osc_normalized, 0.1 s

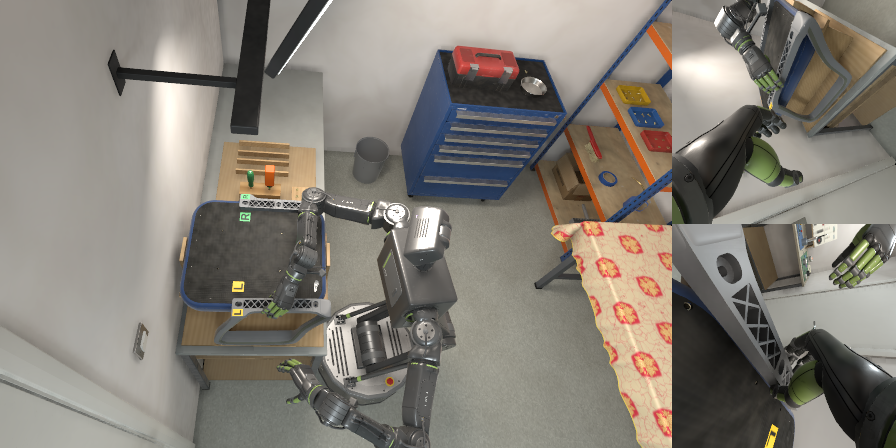R 517 23 1064, 61 -6 -79, 10 100 0, 40, tips 15 19 124, 20 73 126, 4 73 125, -12 62 120, -28 82 110. L 488 306 1144, 58 0 -81, 2 100 1, 73, tips 15 -3 125, 21 -91 126, 4 -91 125, -13 -91 122, -27 -92 108. Base. Camera 567 560 2486, -19 -50 -84, -98 15 13

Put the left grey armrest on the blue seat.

[0.016, -0.045, -0.020, -0.001, 0.006, -0.003, 0.48, 0.000, 0.000, 0.000, 0.000, 0.000, 0.000, 0.000, 0.000, 0.000, 0.000, 0.000, 0.000, 0.000, 0.000, 0.000, 0.000, 0.000, 0.000, 0.000, 0.000, 0.000, -0.52, 0.000, 0.000, 0.000, 0.000, 0.000, 0.000, 0.000, 0.000, 0.000, 0.000, 0.000, 0.000, 0.000, 0.000, 0.000, 0.000, 0.000, 0.000]
